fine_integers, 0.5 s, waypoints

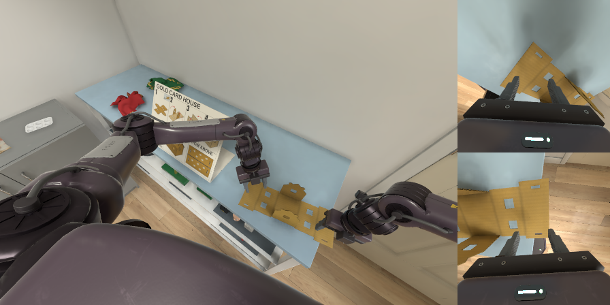R 405 -209 849, 4 8 -100, -2 -100 -8, 60. L 458 69 850, -3 -26 -96, 56 -81 20, 60. Base. Camera 125 31 1471, 56 26 -78, 42 -91 0
40451,-20911,84938,-30614,267,-674,5960,45839,6943,84969,27694,8366,-1564,6014,0,0,0

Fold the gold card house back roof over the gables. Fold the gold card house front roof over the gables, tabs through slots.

42982,-22423,81819,-30532,266,9,5960,46528,8411,82675,30884,311,-148,6014,7,3,0
